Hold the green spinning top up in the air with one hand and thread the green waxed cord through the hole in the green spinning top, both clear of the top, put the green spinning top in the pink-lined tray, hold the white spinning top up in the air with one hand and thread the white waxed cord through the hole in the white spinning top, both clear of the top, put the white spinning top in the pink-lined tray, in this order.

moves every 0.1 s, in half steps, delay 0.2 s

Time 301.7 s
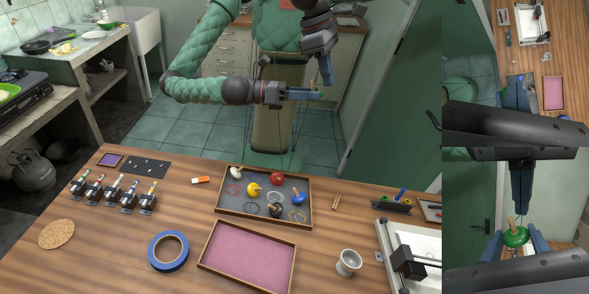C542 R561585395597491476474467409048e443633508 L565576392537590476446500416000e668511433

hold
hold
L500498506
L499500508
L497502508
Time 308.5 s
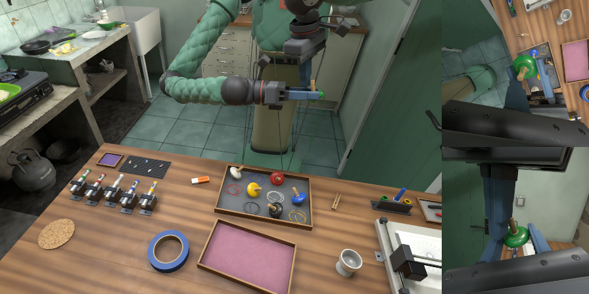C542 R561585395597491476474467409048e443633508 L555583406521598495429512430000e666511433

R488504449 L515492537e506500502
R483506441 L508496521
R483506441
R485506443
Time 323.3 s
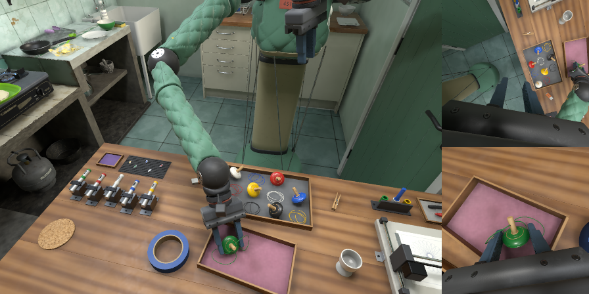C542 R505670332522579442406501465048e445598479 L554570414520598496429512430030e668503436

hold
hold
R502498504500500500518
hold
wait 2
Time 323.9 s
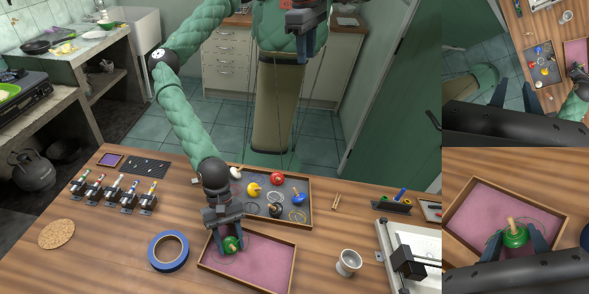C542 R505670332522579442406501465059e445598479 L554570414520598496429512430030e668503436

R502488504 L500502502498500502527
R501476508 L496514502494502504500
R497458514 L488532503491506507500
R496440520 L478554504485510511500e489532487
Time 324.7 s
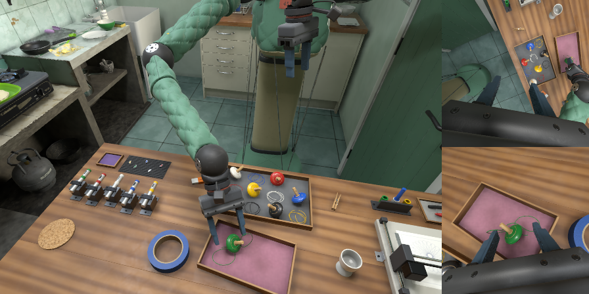C542 R503656337522578442406501466070e435591484 L549583414511598481424496435057e667510433

R493430589490494499500e438482557 L464588503471516518500
R493436595488492499500e439488565 L462590503471516518500
R494438597488492497500e443488567 L462588503469514518500
R494440597488492497500 L462590503469514516500
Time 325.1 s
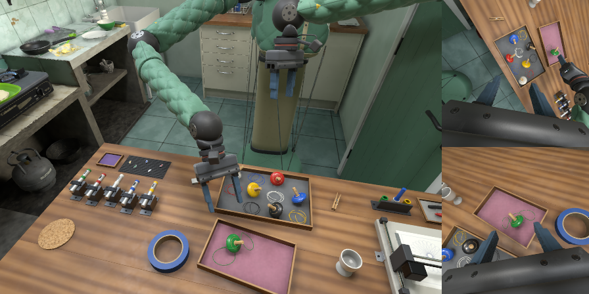C542 R500640353525574438408499462070e420585498 L540603414495592461419474447057e664520430

R494440599488492499500 L462590505469514516500
R494440597488492499500 L464588503469514516500
R494438597488492499500 L464586503469514514500e465582487
R494438599488492499500 L464588505467514515500e461588489
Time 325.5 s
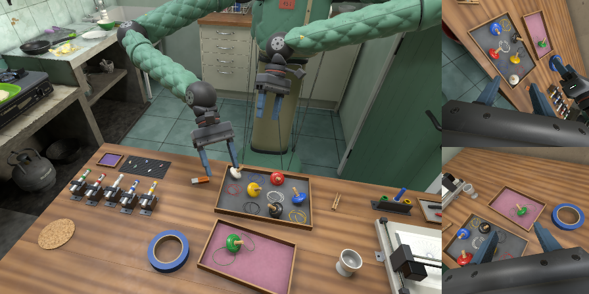C542 R498627373529568433410496457070e407581515 L532622414480580444419454463057e658535427

R494438597488492499500 L466582505467512515500e459592493
R494438599488494497500e460472577 L468580505471510514500
R494442597488494497500 L476562504477508510500
R492432597486492499500 L484538503483506507500
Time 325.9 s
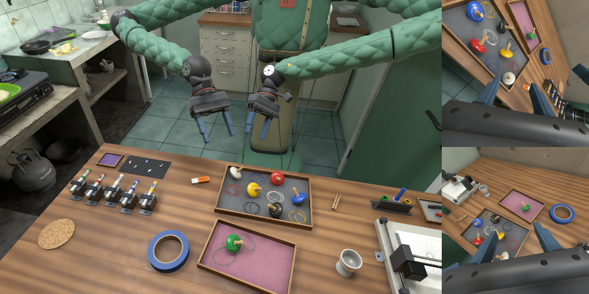C542 R496615391532562429412493454070e399576529 L525639415468565431421442481057e652547425

R495442595488492501500 L494522502490504505500
R495444589488494499500 L498508502
R498454572490496499500
R500468548492496499500
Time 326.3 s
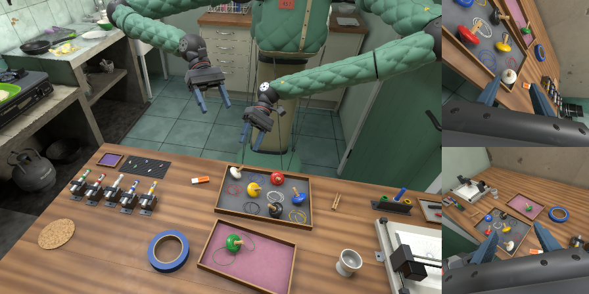C542 R494602413536554424414489450070e391568552 L520649415462554425424436492057e648559426

R500482526
R501492510
hold
R504498502
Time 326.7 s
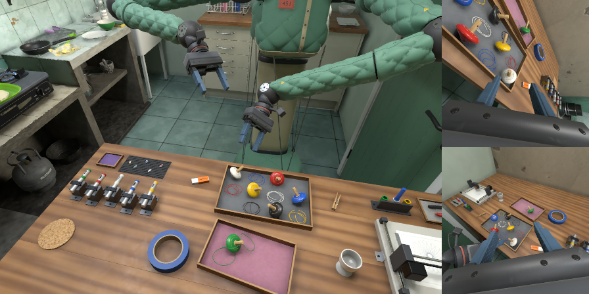C542 R493597422538550423415487449070e389565559 L520649415461554425424435493057e648559426

hold
hold
L500504496498498500469
L497516488
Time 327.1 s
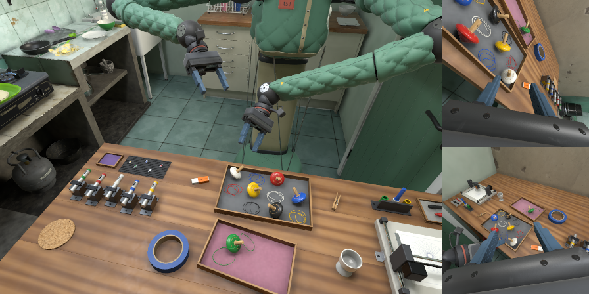C542 R493597422538551423415487449070e389565559 L520649415461554425424436493057e648559426

R502498502 L490532475500496502500
L487544467500494502500
L487544465
L488534469498498502500e476530504
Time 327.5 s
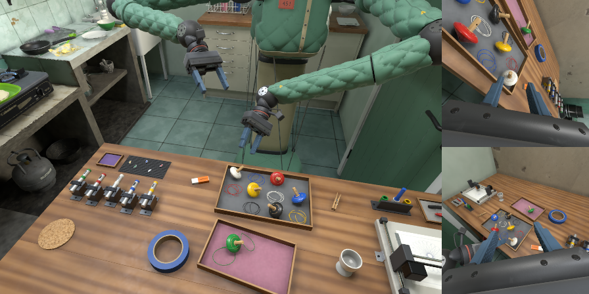C542 R493597422538551423415487449070e389565559 L518654411463554424425435491026e646565426

L490524475500498502500e478518502
R504496504e501500492 L490516479
L492512481
L495508484
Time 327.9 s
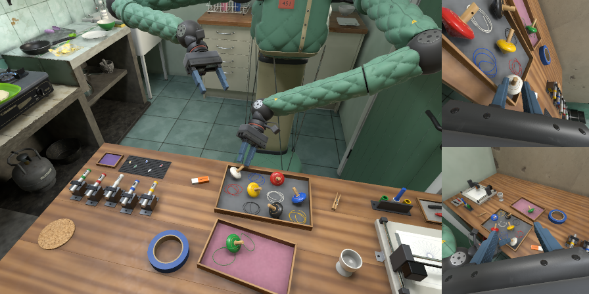C542 R493597422538551423415487449070e389565559 L516662404464553423425434489026e642568426

L499506492
hold
hold
hold
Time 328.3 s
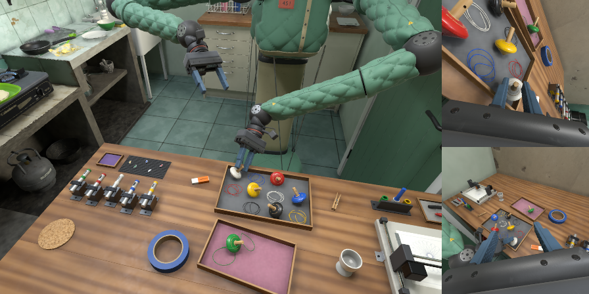C542 R493597422538551423415487449070e389565559 L514664401464553423425434489026e641569427

L502498502498500500474
hold
hold
hold
L502490502
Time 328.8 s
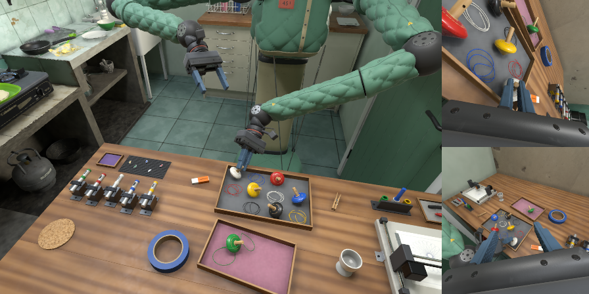C542 R493597422538551423415487449070e389565559 L514664401464553423425434490009e641569427

L502476502
L502456502
L502438502
L504420502504502500500e509442493
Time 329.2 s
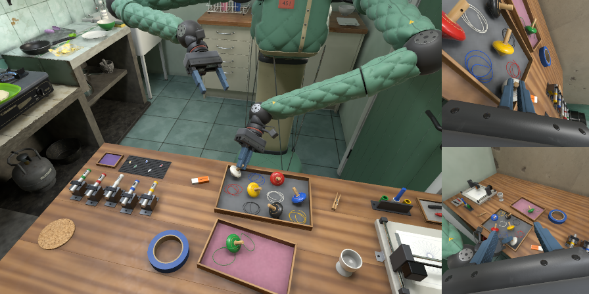C542 R493597422538551423415487449070e389565559 L514660401464553423425434490009e642567426

L508406499512506497500e522424494
L514404497520510494500e530410496
L520420496529512492500e534408499
L522440496533516491500e533414505
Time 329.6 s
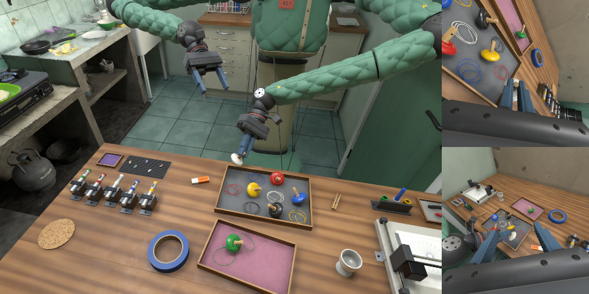C542 R493596422538550423415487449070e389565559 L515642401462559429423437488009e648551425

L522438494535518491500
R508506501 L524450498537518491500
R514500495 L522438496537518491500
R529516490e511514459 L522444498535518491500
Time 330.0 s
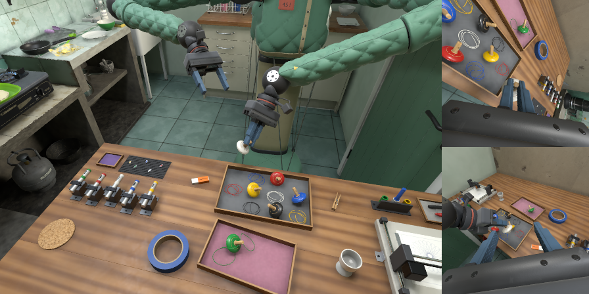C542 R494597422538551423415487449070e389566559 L520630400460577450418446483009e656532427

R547530480 L524442496535518491500
R564540473 L522448496532516494500
R576550468500498502500 L518460497524512496500
R578550466 L512472499516508497500
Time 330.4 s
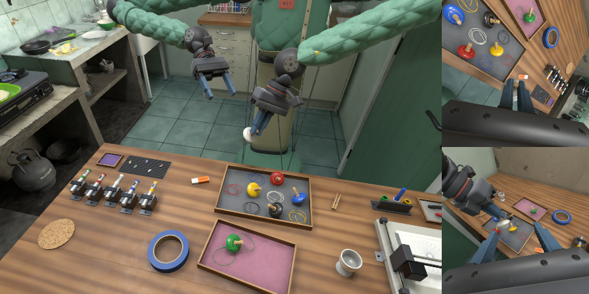C542 R502603418539551423415487449070e392571549 L524619399460588475413455481009e660517430

R570544468
R555534480500500500500e531542441
R535522489 L500496504
R520508496
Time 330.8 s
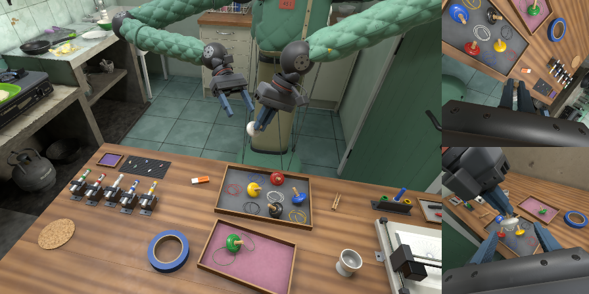C542 R515612411539551423415487448070e397581537 L525616398461590483411458481009e662517430

hold
hold
L504498502
hold
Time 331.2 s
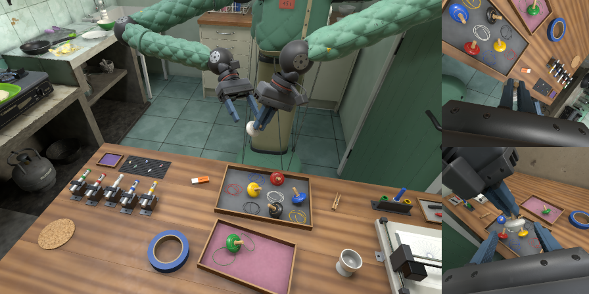C542 R518615410539551423415487448070e400585533 L525616399461590483411458481009e662517430

hold
hold
R502496502
hold
R502498502
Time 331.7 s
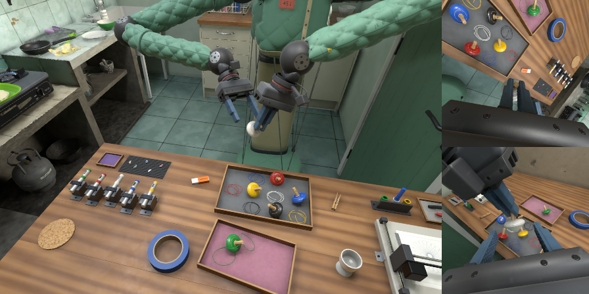C542 R518615410539551423415487448070e400585533 L525616399461590483411458481009e662517430

R502498502
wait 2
Le478482502
Le458452507
Le449438512
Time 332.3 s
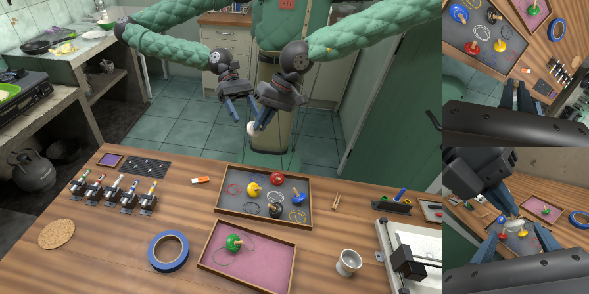C542 R518615410539551423415487448070e400585533 L525616399461590483411458481009e661515431

Le447444512
Le447448514
Le445450516
Le443456517
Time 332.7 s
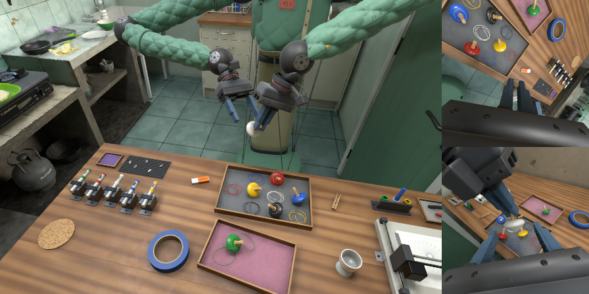C542 R518615410539551423415487448070e400585533 L525616399461590483411458481009e652499435

Le445464514
R502496502 Le460482507
hold
hold
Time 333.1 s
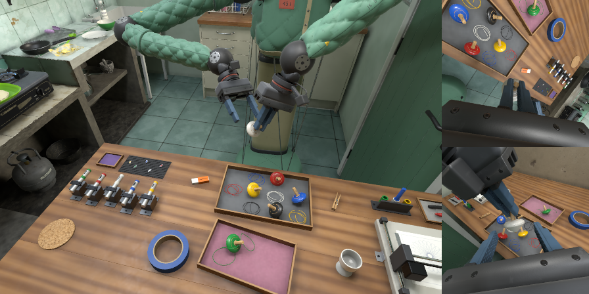C542 R518615410539551423415487448070e400585532 L525616399461590483411458481009e642487440

hold
R508502495
R513508491 Le511536483
R517514483502500498500
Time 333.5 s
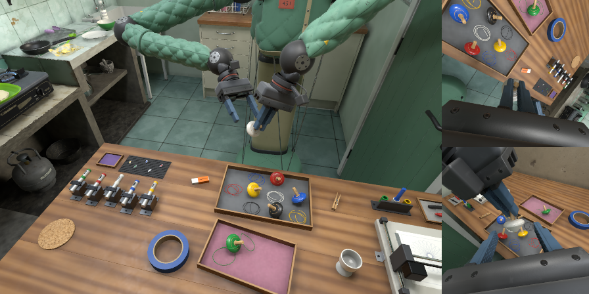C542 R518615410539551423415487448070e400585532 L525616399461590483411458481009e642487440

R520518476 L504498502
R518516476
R515514481
R513508487
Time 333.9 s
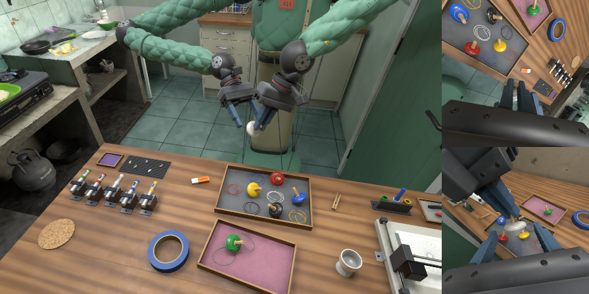C542 R522618405540551424415488448070e403589527 L525616399461590483411458481009e643488439

R511506491 L500496504
R506502496
hold
hold
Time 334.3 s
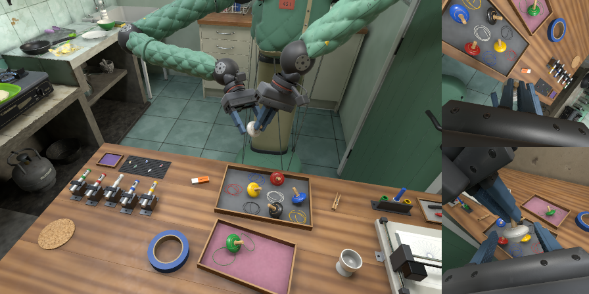C542 R523621402539551424415488448070e405591525 L525616399461590483411458481009e643488439

R502498502500500500460
R502498502500500500460
R502496502500500500460
R504496502500500500460
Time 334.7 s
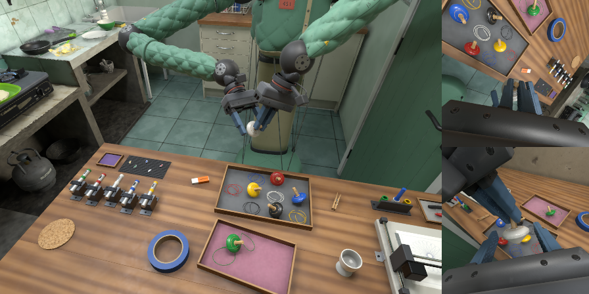C542 R523621402539551424415488448049e405591525 L525616399461590483411458481009e643488439

R504496502500500500490
R504496502500500500490
R504496502500500500490 L502498504500500500517
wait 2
R502498502
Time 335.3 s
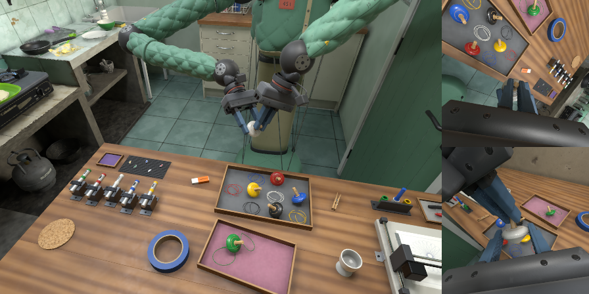C542 R523621402539551424415488448048e405591525 L525616399461591483411458481011e643489439

L506490504e509526487
L510478505e531534484
L521458508e557540483
L533440511e575538488
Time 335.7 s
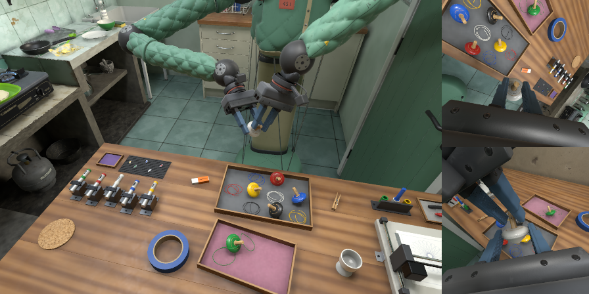C542 R523621402540551424415488448048e405591525 L525616399461591483411458481026e644489439

R504494498 L552452504506494500534
R499490486500502500500e505492484 L571498484514484499500
R491486465502504496500e510492475 L580542470520478498500
R485480439502506494500e515492465 L581566462524478496500e564606471
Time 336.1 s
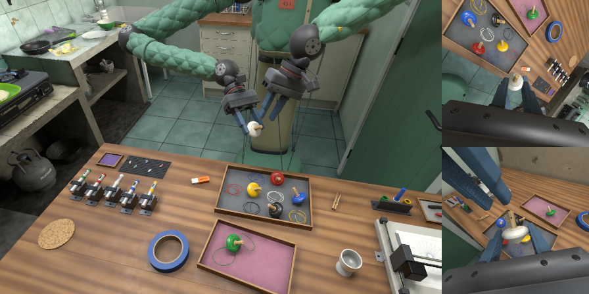C542 R523620401539551424415488448048e405590524 L534606400462591484412459477030e662494439

R479474417502506494500e520490452 L571576458526476494500e552618468
R477470406504508494500e524488444 L563584457526472494500e522604470
R476462402503508492500e528486442 L539582461525470492500e486582473
R474462402503510490500e531486439 L519582466525470492500e464580471
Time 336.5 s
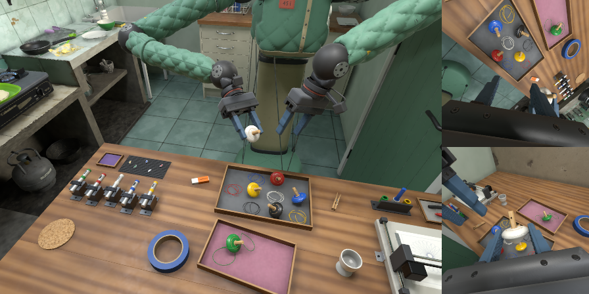C542 R520618390539551423413492451048e407588519 L547619392466594493415466459060e672508435

R474464404501510492500e535486437 L496582472523472490500e441582468
R474464404501508492500 L476582474523472490500e419584468
R476464402503508492500 L460580475521472488500
R476466402503508492500 L450572478519472488500
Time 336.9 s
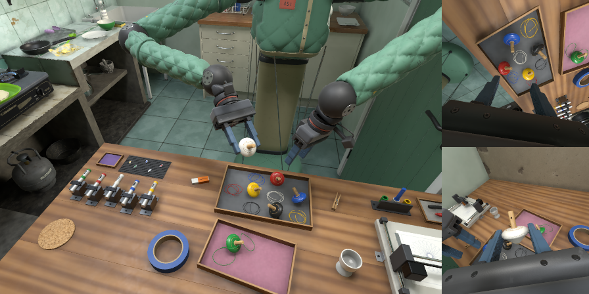C542 R514610366537550422410500457048e414584505 L551639383473596506426483434060e664525429

R479466405501508492500 L455558484515478491500
R481466413501508492500e547486438 L467540491509486493500e429560492
R487470433502508494500e542486447 L484518497504492498500e451538494
R491478457
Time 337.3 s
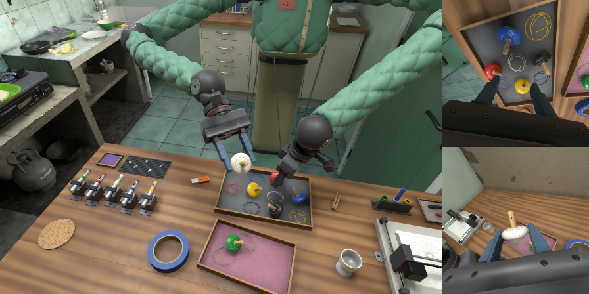C542 R508604344536550421408507462048e421580494 L541654378479597515439499421060e649537426

R496486478500502498500 L502496504500498500500
hold
L500498502
R502500502
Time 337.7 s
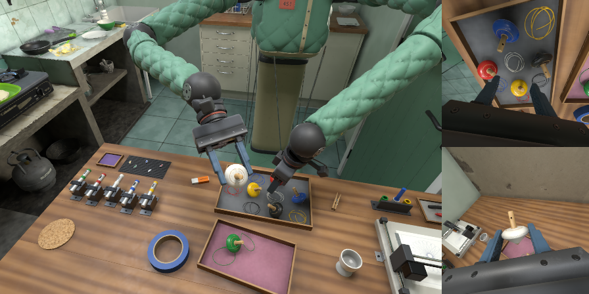C542 R506600336536550421407510465048e424579490 L540655378479596516441500419060e647537426

hold
hold
hold
R506496506
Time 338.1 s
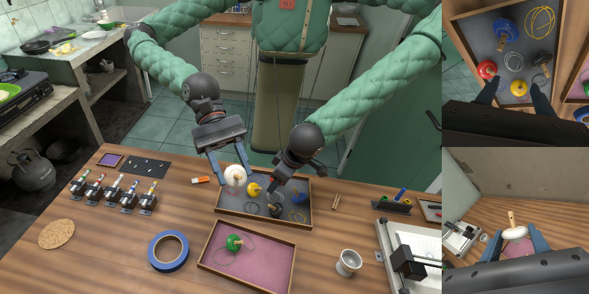C542 R506601335536550421407510465048e424579490 L540656378479597516441500419060e647537426

R506496506 L502496502
hold
hold
hold
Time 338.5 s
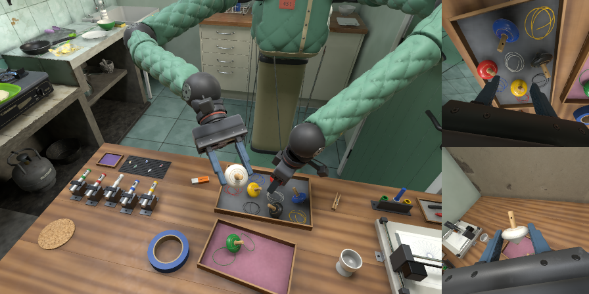C542 R506601336536549421407510465048e424579490 L540656378479597516441500419060e647537426

L500508504500502500460
L496524504500504500460
L491542507500504500460
L489550507498504500500e464560497
L489550511498504500470e464554499
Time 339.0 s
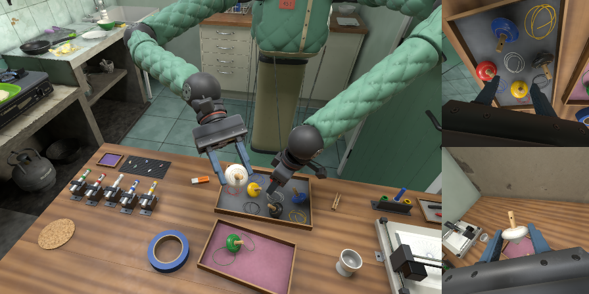C542 R506601336536550421407510465048e424579490 L539659379479596516439500420050e645541425

L491538509e464546499
L494528506
L498516504
L500512504
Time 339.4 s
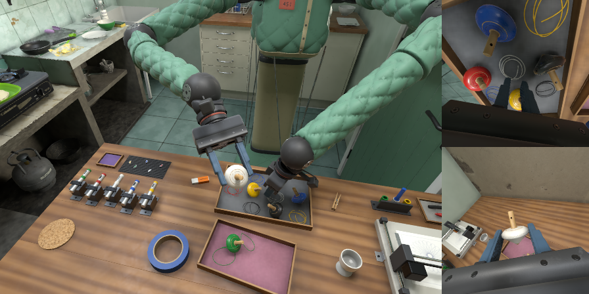C542 R506601336536550421407510465048e424579490 L536670380480597516438500422009e641547425

L502508504e492546501
L502504502
hold
hold
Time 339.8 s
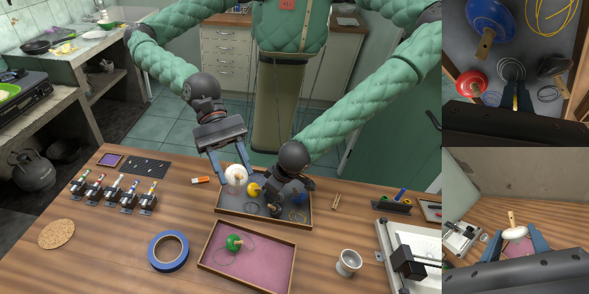C542 R506601336536550421407510465048e424579490 L536672380480597516438500422008e641549425

hold
L502502502500500500497
hold
R504496502
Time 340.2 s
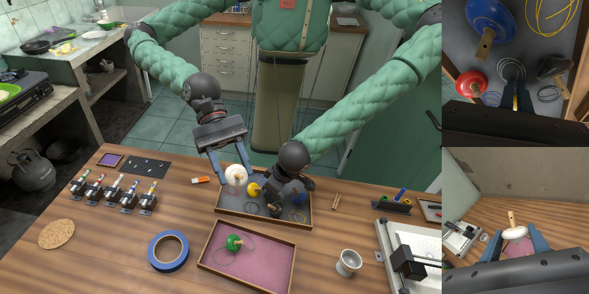C542 R506601336536550421407510465048e424579490 L536672380480597516438500422008e641550425

hold
L502500504
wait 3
L502490504
R504496506 L502476504
R507494515 L502454502
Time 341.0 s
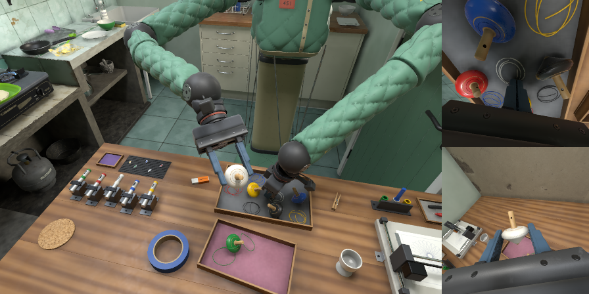C542 R506601336536550421407510465048e424579490 L536672380480597516438500422001e641550425

R510490529e506506494 L502432502e498480500
R516486555498500500500e489512515 L504410504504508502500e500472500
R522482577496500498500e478514530 L502396506506514502500e504476502
R527480594496500496500e475516538 L502392506508520503500e502484504
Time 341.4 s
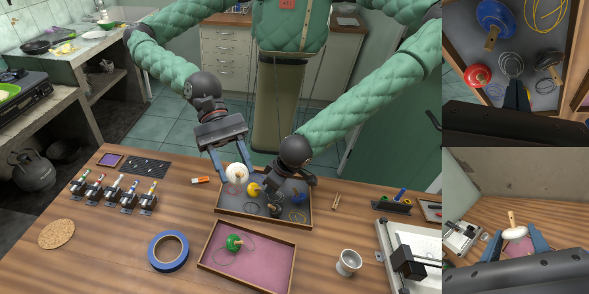C542 R507600339535550421407510465048e422579493 L536662380480597516437500422001e645542425

R530478602e473516540 L502388506510524503500e502486502
R532482604498498498500e473516542 L502390506510524505500e498488500
R534482606496498496500e475514542 L503390508510524505500e496488500
R532480604e475512542 L505390510510524505500e494486500
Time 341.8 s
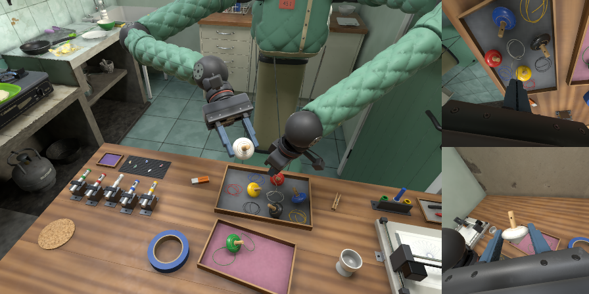C542 R512596359536547419407511465048e414582504 L536640381481595525426503432001e649534426

R530480606498500498500e477512542 L505390512511524507500e492488501
R532480606498498498500e479512540 L505390516511524507500e492488501
R532480606496498496500e481510540 L504392520511524507500e490486501
R534480604e485510535 L504394528511524507500e490486503
